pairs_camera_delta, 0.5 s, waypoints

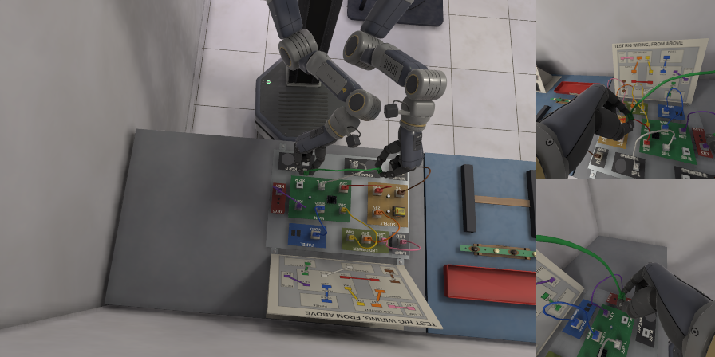R 105 -22 1027, -6 75 66, -100 -9 1, 3, tips 15 33 124, 16 58 126, 6 45 65, -10 42 58, -22 41 53. L 297 -24 966, -43 39 81, -41 -89 22, 3, tips 15 -33 124, 16 -58 126, 6 -44 65, -10 -42 58, -21 -41 52. Base. Camera 1206, 1 -24 -97

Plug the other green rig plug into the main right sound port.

R: position x=-2 y=+3 z=+1 rotation rx=+0.1 ry=+0.1 rz=-0.1 grip=-3 thumb thumb_x=+0 thumb_y=+6 thumb_z=-1 index index_x=+1 index_y=-7 index_z=-2 middle middle_x=+0 middle_y=-1 middle_z=+0 ring ring_x=+0 ring_y=+0 ring_z=+0 little little_x=+0 little_y=+0 little_z=+0 | L: position x=-2 y=+3 z=+1 rotation rx=+0.1 ry=+0.1 rz=+0.0 grip=-3 thumb thumb_x=+1 thumb_y=-6 thumb_z=-2 index index_x=+1 index_y=+7 index_z=-2 middle middle_x=+0 middle_y=+0 middle_z=+1 ring ring_x=-1 ring_y=+0 ring_z=+0 little little_x=+1 little_y=+0 little_z=+0 | base forward=-1 left=+0 turn_left=+0.1
